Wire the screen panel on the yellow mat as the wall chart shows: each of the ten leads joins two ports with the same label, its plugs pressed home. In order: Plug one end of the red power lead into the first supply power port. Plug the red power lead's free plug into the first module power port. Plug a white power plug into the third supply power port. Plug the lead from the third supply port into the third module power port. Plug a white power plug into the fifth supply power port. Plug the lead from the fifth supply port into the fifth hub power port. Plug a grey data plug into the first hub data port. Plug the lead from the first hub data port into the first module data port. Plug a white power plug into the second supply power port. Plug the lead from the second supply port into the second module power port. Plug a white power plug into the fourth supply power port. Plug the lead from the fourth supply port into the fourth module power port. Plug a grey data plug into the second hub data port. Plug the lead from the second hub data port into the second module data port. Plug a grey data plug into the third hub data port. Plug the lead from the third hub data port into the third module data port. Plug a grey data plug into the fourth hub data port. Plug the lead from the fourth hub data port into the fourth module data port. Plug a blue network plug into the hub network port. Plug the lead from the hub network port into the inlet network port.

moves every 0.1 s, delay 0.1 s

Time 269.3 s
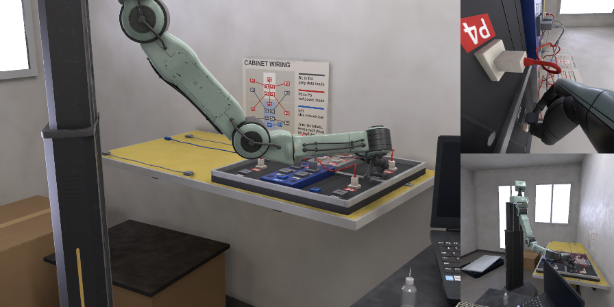C514 R617617678563556554444485581007t517538647i523574650m508554575r487551567e515581620

hold
R499500500498499499500
R498501499497498498500
R499501499498499498500
R500501500
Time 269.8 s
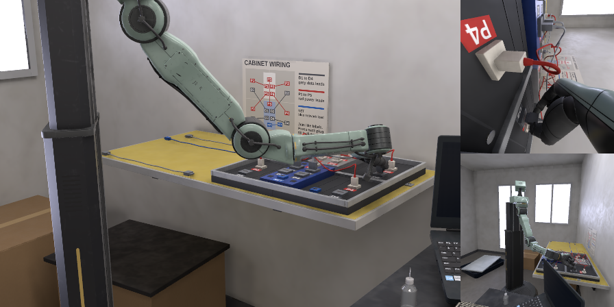C514 R616617678563556554442488581007t517538647i523574650m508554575r487551567e515581620

R500502500
R500502500501500501500
R500502500501501501500
R500503500501501501500
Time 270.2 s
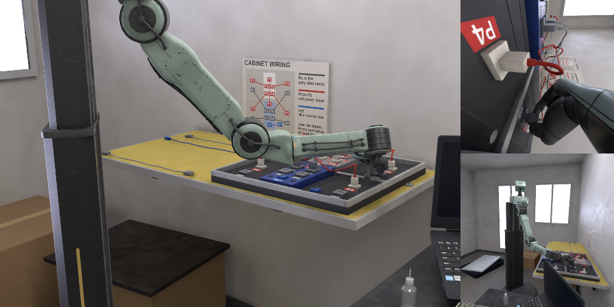C514 R617618678564555554442488581006t517539647i523573650m508554575r487551567e515581620

hold
hold
hold
hold
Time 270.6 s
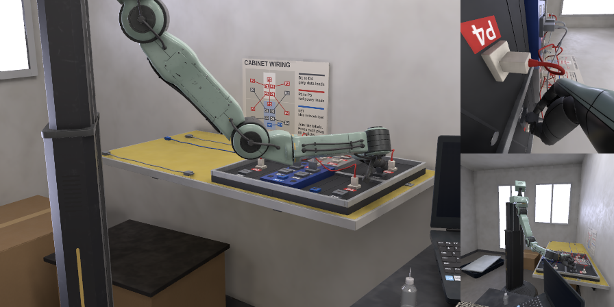C514 R617618678564555554443487581005t517539647i523573650m508554575r487551567e515581620

hold
R500501500
R500499500
hold
R500499499
R500499499
